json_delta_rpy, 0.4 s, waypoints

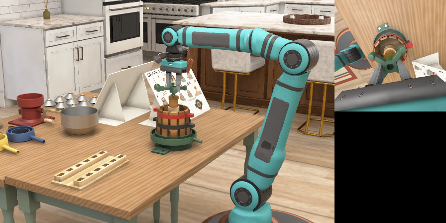R 437 -90 259, 0 0 -100, 95 -30 0, 37. Camera -358 1987 798, 35 -89 -28, -93 -37 0

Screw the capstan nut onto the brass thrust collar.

{"arm": {"position": {"x": 0.0, "y": 0.4, "z": -1.2}, "rotation": {"roll": 0.0, "pitch": 0.1, "yaw": -21.6}, "grip": 0.00}}
